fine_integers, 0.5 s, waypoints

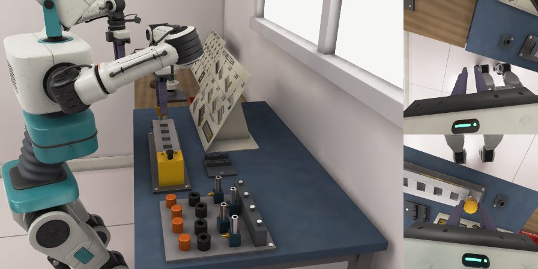R 383 -42 119, 1 0 -100, 20 98 0, 41. L 353 284 180, 0 0 -100, 7 -100 0, 21. Base. Camera -139 -1243 627, 45 79 -43, 87 -50 -1
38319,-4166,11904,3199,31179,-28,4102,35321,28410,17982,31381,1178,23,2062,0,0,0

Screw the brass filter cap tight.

38310,-4186,11889,18999,24970,85,3104,35301,28408,17988,31380,1184,15,2062,-3,-4,1
